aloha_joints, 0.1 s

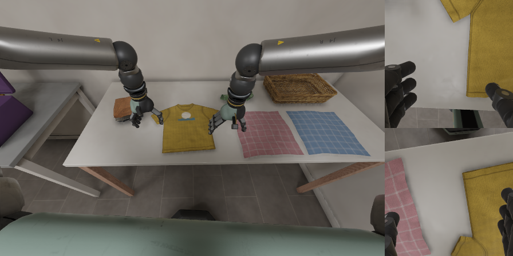R joints 115 28 -116 108 -70 17 78, 502 -133 139, 0 0 -100, 0 100 0, 126, tips 0 -75 145, 23 74 147, 0 74 147, -23 74 147. L joints 117 37 -124 103 -68 17 -115, 536 229 126, 0 0 -100, 4 -100 0, 91, tips 0 58 146, 23 -50 147, 0 -50 147, -23 -50 147. Torso joints 692. Base. Camera 130 4 612, 61 3 -79, 4 -100 0
[2.042, 0.638, -2.170, 1.796, -1.195, 0.297, -2.002, 0.72, 0.000, 0.058, 0.146, 0.023, -0.050, 0.147, 0.000, -0.050, 0.147, -0.023, -0.050, 0.147, 2.013, 0.491, -2.032, 1.892, -1.220, 0.290, 1.363, 1.00, 0.000, -0.075, 0.145, 0.023, 0.074, 0.147, 0.000, 0.074, 0.147, -0.023, 0.074, 0.147, 0.692, 0.000, 0.000, 0.000]

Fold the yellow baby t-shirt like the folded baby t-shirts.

[2.027, 0.579, -2.195, 1.662, -1.175, 0.337, -2.053, 0.58, 0.000, 0.050, 0.145, 0.023, -0.039, 0.147, 0.000, -0.039, 0.147, -0.023, -0.039, 0.147, 2.013, 0.490, -2.032, 1.891, -1.220, 0.291, 1.363, 1.00, 0.000, -0.075, 0.145, 0.023, 0.074, 0.147, 0.000, 0.074, 0.147, -0.023, 0.074, 0.147, 0.692, 0.000, 0.000, 0.000]
